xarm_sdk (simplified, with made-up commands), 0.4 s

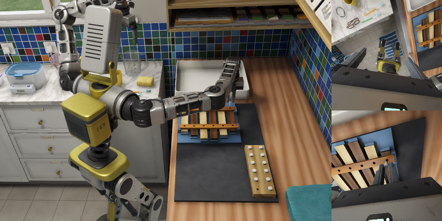R 564 -332 104, 0 0 -100, 57 -82 0, 14. L 322 111 427, 0 0 -100, 0 -100 0, 110. Base. Camera -726 -1005 1132, 61 52 -60, 62 -78 -6
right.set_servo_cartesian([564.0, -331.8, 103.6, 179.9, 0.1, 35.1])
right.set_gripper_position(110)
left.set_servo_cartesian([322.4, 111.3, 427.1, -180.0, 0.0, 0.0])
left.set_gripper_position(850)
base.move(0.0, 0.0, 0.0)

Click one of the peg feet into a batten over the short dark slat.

right.set_servo_cartesian([563.5, -333.6, 95.4, 179.9, 0.1, 34.5])
right.set_gripper_position(0)
